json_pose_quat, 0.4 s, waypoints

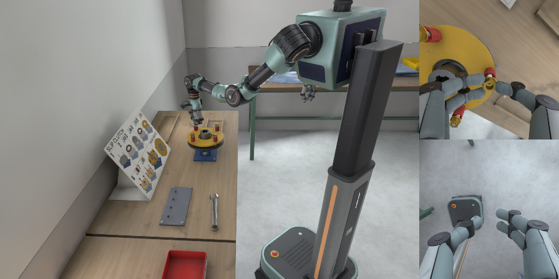R 362 -322 1040, 0 0 -100, 0 -100 0, 22, tips 0 -20 145, 12 19 146, -12 19 147. L 612 297 1000, 1 1 -100, 99 -16 1, 13, tips 0 17 130, 12 -14 131, -12 -12 130. Base. Camera -561 1053 1699, 70 -51 -50, -60 -80 -4
{"right": {"position": [0.362, -0.322, 1.040], "rotation": [0.002, -1.000, -0.002, 0.000], "gripper": 0.022, "thumb": [0.000, -0.020, 0.145], "index": [0.012, 0.019, 0.146], "middle": [-0.012, 0.019, 0.147]}, "left": {"position": [0.612, 0.297, 1.000], "rotation": [0.002, -0.761, -0.649, -0.008], "gripper": 0.013, "thumb": [0.000, 0.017, 0.130], "index": [0.012, -0.014, 0.131], "middle": [-0.012, -0.012, 0.130]}, "base": [0.000, 0.000, 0.000]}

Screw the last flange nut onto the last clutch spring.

{"right": {"gripper": 0.021, "index": [0.012, 0.018, 0.146], "middle": [-0.012, 0.018, 0.146]}, "left": {"position": [0.612, 0.297, 0.986], "rotation": [0.002, -0.766, -0.642, -0.008], "gripper": 0.000, "thumb": [0.000, 0.014, 0.128], "index": [0.012, -0.011, 0.129], "middle": [-0.012, -0.010, 0.129]}}
